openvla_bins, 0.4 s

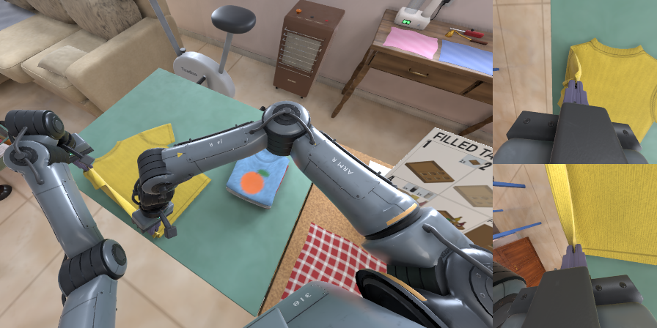R -301 208 527, -39 70 60, 51 -38 77, 4. L -549 5 560, -28 46 84, 58 -62 53, 3. Camera 1409, 0 -43 -90

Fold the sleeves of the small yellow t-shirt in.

132 124 134 122 125 128 0 145 111 146 121 122 132 14
